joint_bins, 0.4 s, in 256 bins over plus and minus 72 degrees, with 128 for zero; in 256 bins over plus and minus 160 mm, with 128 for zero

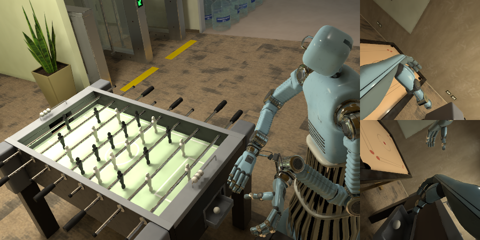R joints 19 43 -51 115 2 -24 10, 456 6 203, 48 2 -88, 44 86 26, 49, tips 16 56 128, 25 122 127, 6 122 127, -11 123 122, -27 126 106. L joints 3 15 -9 138 -42 -83 128, 486 316 401, 95 -15 -29, -10 -98 16, 108, tips 16 -23 126, 25 -155 127, 7 -155 127, -11 -156 122, -28 -156 103. Torso joints 323. Camera 718 1066 1393, -3 -81 -59, -99 12 -12

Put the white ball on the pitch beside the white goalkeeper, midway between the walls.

109 84 146 91 74 140 117 117 128 128 128 128 128 128 128 128 128 128 128 128 128 128 128 128 128 128 128 128 128 128 255 128 128 128 128 128 128 128 128 128 128 128 128 128 128 128 128
